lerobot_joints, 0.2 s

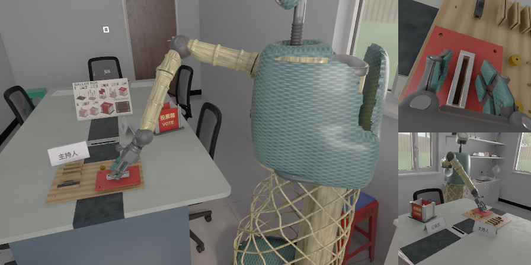R joints 107 5 35 96 -155 -28 -61, 831 113 55, 59 34 -73, 50 -87 -1, 55. Torso joints 682. Base. Camera 115 1123 780, 25 -88 -41, -97 -26 -3
{"j1.pos": 106.7, "j2.pos": 4.7, "j3.pos": 35.1, "j4.pos": 96.3, "j5.pos": -154.9, "j6.pos": -27.7, "j7.pos": -61.5, "grip.pos": 49, "t1.pos": 681.8, "forward.pos": 0.0, "left.pos": 0.0, "turn_left.pos": 0.0}

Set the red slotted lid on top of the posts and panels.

{"j1.pos": 106.7, "j2.pos": 4.7, "j3.pos": 35.0, "j4.pos": 96.3, "j5.pos": -154.9, "j6.pos": -27.7, "j7.pos": -61.4, "grip.pos": 13, "t1.pos": 681.7, "forward.pos": 0.1, "left.pos": 0.0, "turn_left.pos": 0.0}
